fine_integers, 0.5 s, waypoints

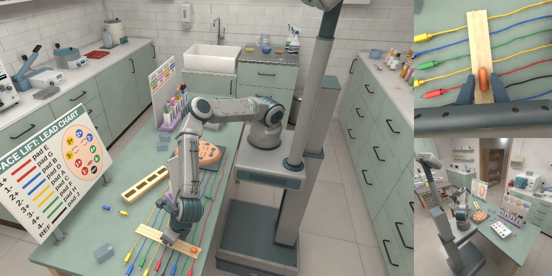R 339 562 29, 42 -8 -90, -18 -98 0, 27. Base. Camera 61 1022 831, 22 -78 -58, -96 -27 -1
33925,56210,2921,30130,-2711,6834,2712,0,0,0

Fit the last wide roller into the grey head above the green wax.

33943,56283,2467,30133,-2717,6830,2412,6,-3,-11
